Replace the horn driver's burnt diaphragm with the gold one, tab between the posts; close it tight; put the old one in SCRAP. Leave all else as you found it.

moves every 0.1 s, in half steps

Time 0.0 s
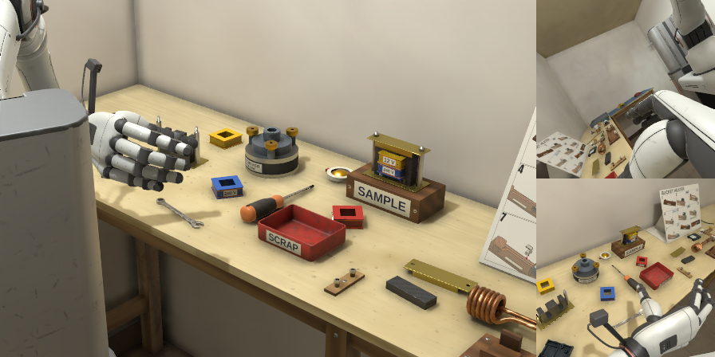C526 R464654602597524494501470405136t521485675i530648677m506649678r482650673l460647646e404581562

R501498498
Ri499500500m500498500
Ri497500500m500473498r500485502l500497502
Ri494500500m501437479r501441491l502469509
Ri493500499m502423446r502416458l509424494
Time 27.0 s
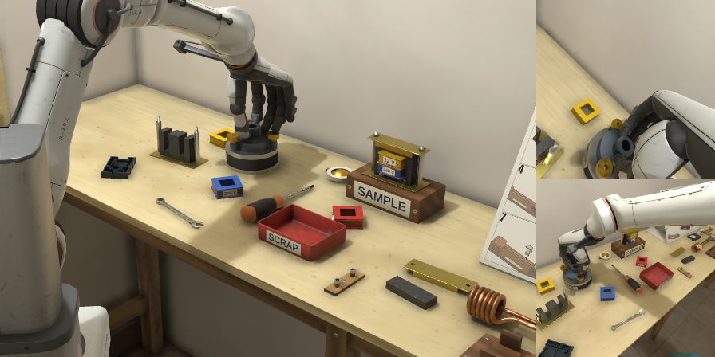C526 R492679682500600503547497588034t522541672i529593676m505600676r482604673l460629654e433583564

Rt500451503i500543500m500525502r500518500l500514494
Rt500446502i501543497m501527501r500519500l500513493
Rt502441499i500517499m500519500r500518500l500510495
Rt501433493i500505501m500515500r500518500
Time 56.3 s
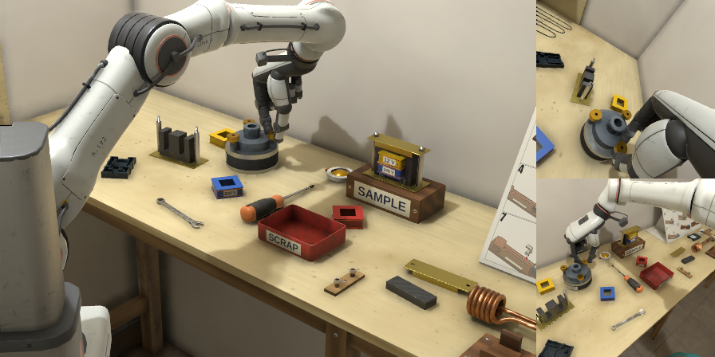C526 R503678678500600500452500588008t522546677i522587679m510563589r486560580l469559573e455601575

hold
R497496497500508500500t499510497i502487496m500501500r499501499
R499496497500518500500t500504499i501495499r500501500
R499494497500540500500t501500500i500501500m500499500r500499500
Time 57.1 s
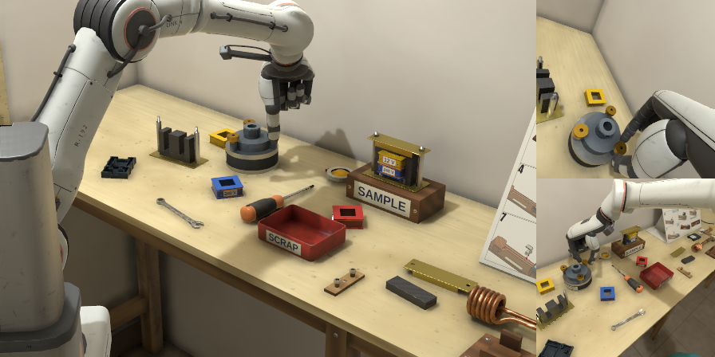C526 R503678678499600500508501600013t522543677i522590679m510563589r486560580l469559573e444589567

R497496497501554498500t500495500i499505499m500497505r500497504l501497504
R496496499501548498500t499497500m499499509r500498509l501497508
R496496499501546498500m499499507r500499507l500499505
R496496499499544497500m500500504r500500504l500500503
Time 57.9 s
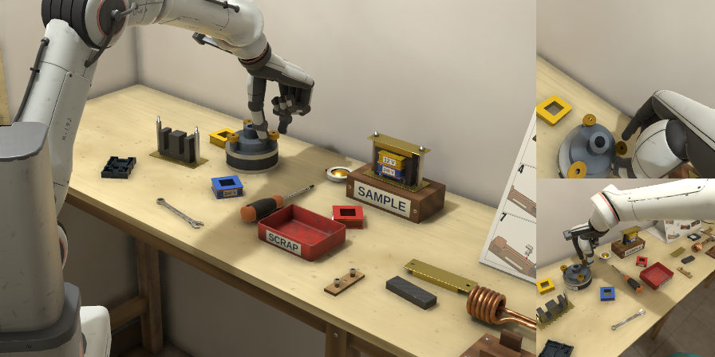C526 R503677678499600500571501571019t521539677i521595678m509563603r486557591l470556582e434583564

R498498499499550497500r500500503l500500503
R498498499499558497500m500499502
R498498499499552497500l501499502
R498500499499540497500
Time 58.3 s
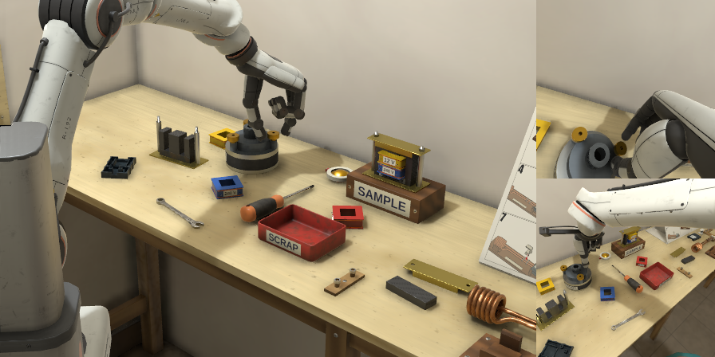C526 R503677678500600500592500539018t521539677i521595678m509561605r486557594l470556585e431585569

R498500499499524497500
R498500499
hold
R499498497500500500500
Rt500501500
Rt500506500i500495500
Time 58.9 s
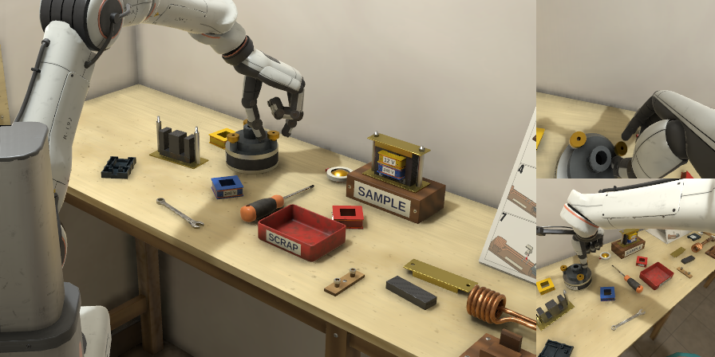C526 R503678678500600500595500532017t521540677i521595678m509561605r486557594l470555585e431586571

hold
R499498497500498500500t500505500i500495500
Rt500505500i500494500
Rt500499500
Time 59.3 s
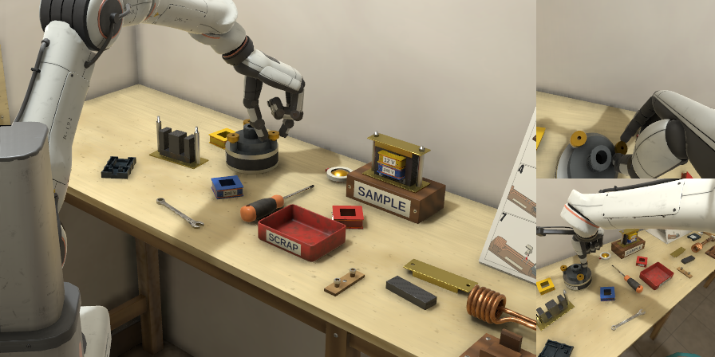C526 R503678678500600500594500533009t521545677i522589679m509561605r486557594l470555585e431586571

R501498498500498500500i501494500
R501498498500488500500t501505498i501496498r500500499l500500499
R499498497500474500500t501512497i501492497m500500496r500500496l500501497
R499498497500462500500t501516496i502489496l501500496
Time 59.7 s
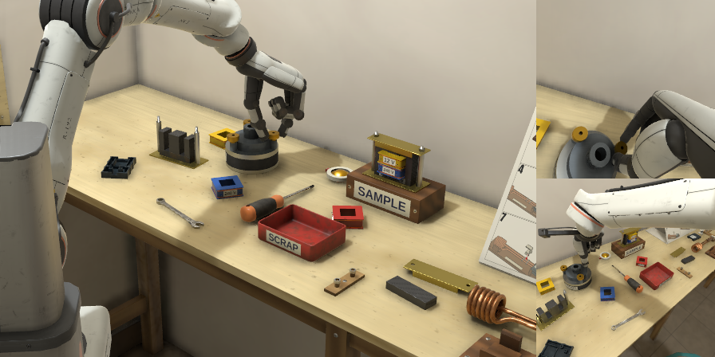C526 R503678678500600499589500546008t522545676i522587678m509562603r486557592l470556583e431585569

R499496497500452500500m500500495r500500496l501501496
R499496497502448501500t500513497i502488497m500500495r500500496l501501496
R499496497502448501500r500500496l501501496
R501496498502452501500m500500496r500501496
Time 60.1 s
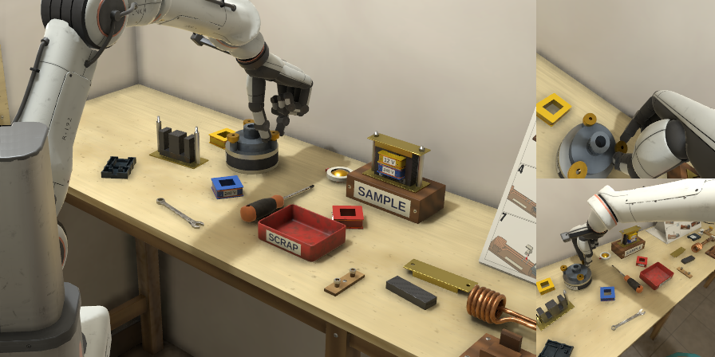C526 R503678678501600499565501576007t522546677i522588678m509562598r486557587l470557578e433583565

R501496498502454501500m500500496r499501496l500501497
R501496498502456501500
R501498498502454501500m500500496r499501496l500501497
R499498497501454503500m500500496l500501497
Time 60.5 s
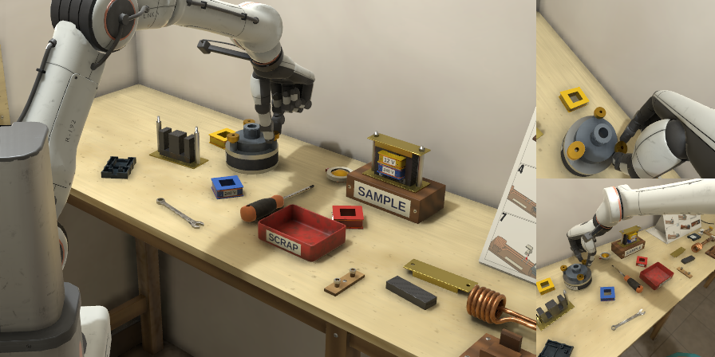C526 R503678678501600499536501593007t522546677i522587678m509562593r486558582l469558574e437584564

R501496498501454503500
R501496498501452503500m500501497r500502498l500501498
R499498497501446503500
R499496497501440503500
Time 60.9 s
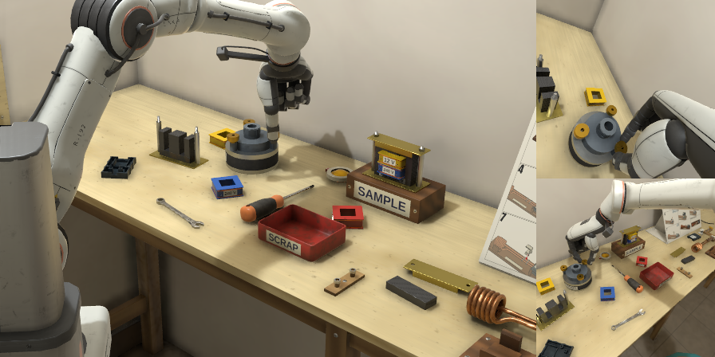C526 R503678678501600499497501600008t522546677i522588678m509563589r486560580l469559572e443588566

R499496497501440503500m500501499r499502499
R499498497501442503500
R498498499499450502500
R499498497499462502500
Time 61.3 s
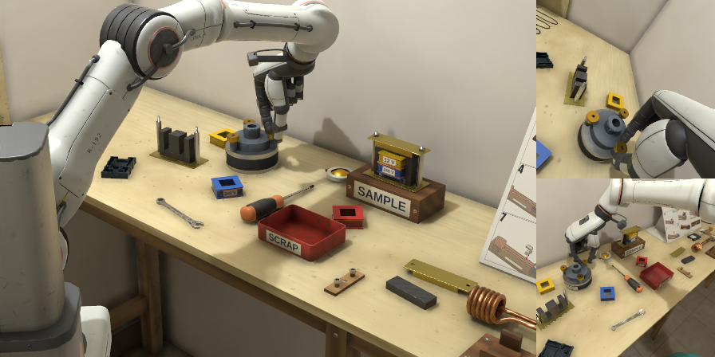C526 R503678678501600500458500591008t522546677i522587678m509564589r485561579l469559572e452597572

R499498497499476502500
hold
hold
hold
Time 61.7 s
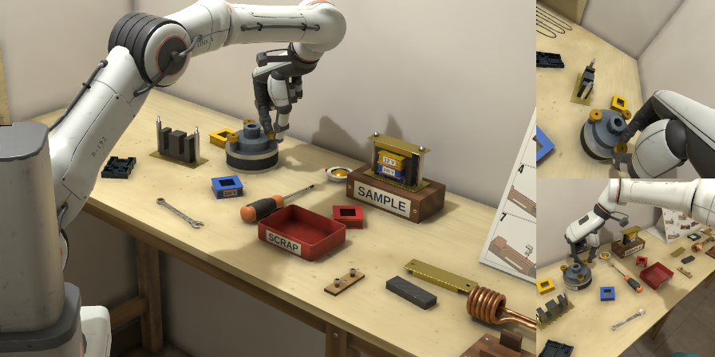C526 R503678678500600500452500588008t522546677i522587678m509564589r485561579l469559572e455601575

R497496497500508500500t501506498i501494498
R497496497500520500500t501500500i500499500
R499496497500540500500t500499500i500501500
R499494497500560500500t501498500i500502500
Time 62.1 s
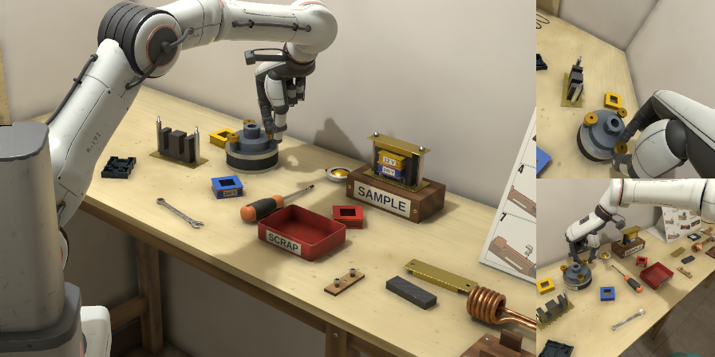C526 R503678678499600499473501596011t521545677i522589679m509564589r485561579l469559572e451596572

R499494497503566499500i500502500
R498494499503562499500t500497500i499502500
R497496497501558498500t500495500i499505500m500498506r500498505l501498505
R497496497501552498500i499504500m500499506
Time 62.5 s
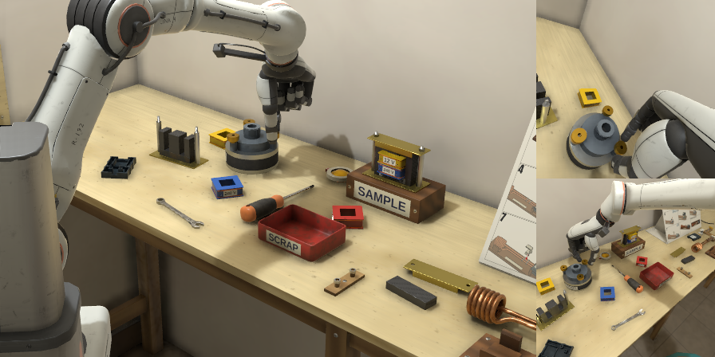C526 R503678678499600500518501598016t522540677i522593679m510563592r485560582l469558575e442587565

R496496499501548498500t500497500m499499511r500497509l501497508
R498496499501546498500m499500507r500499506l500499505
R498496499499544497500i500499499m500500504r500500505l500500504
R498496499499544497500m500500503r500500503l501500502
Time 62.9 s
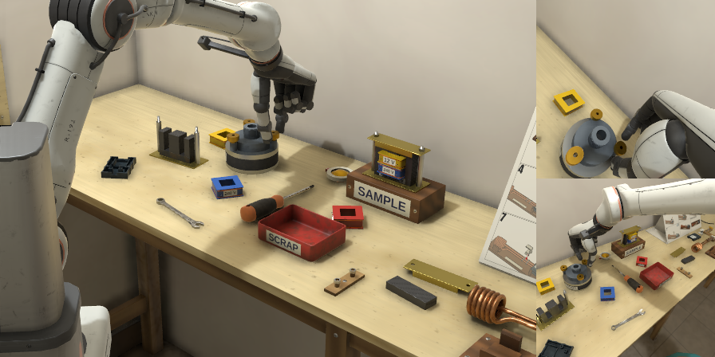C526 R503677678499600500551501586018t522539677i521595678m509562599r485558590l469556581e437584564

R496498499499546497500m500500503r500500503l501500502
R498498499501544498500m500500503l501500502
R498496499501544498500m500500503r500499502l501500502
R498498499499550497500m500500503
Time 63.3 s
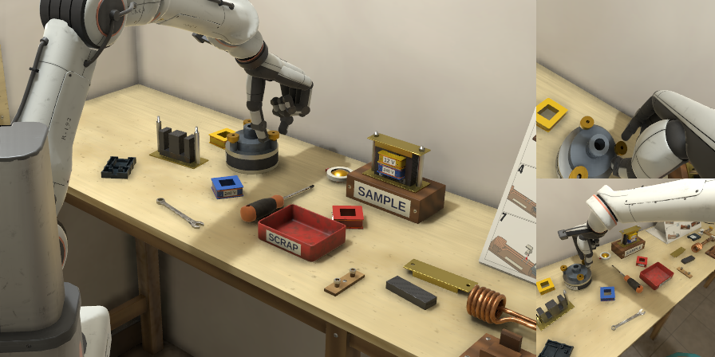C526 R503678678499600501577501564018t521539677i522594678m509562603r486558593l470556584e433583565

R498496499499558497500r500499501l501499501
R500498500499552497500
R500500500499538497500
R498500499498524499500
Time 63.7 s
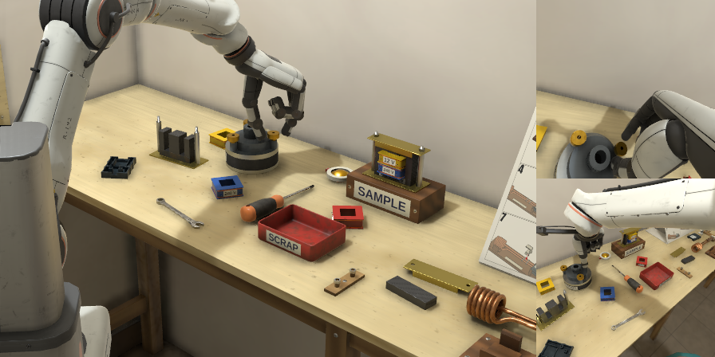C526 R503678678500600501594500534018t522539677i522594678m509561605r486557593l470555584e431586570

hold
hold
Rt500501500i500501500
R499500497t500506500i500496500
hold
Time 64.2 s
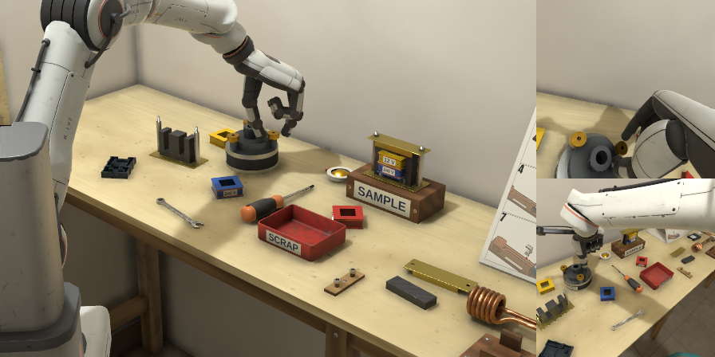C526 R503678678500600500595500532014t522542677i522593678m509562605r486557593l470555584e431586571

R501498498500498500500t500505500m500500501
Rt500505500i500496500
R499498497500498500500t499500500i500496500
R499498497500496500500t500500499i500496500
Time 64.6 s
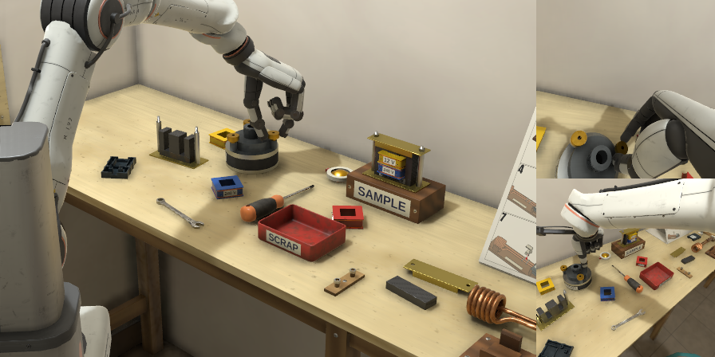C526 R503678678500600500594500534010t521544677i522589678m509561605r486557593l470555584e431586571

R501496498501484498500t500502499i500499500
R501496498501468498500t500508499i500496499m499500499r500500499l500500499
R499496496500456500500t501512497i501492497m500500496r500500496l500501497
R499498496500450500500t501515496i502488496m500499495l501501496
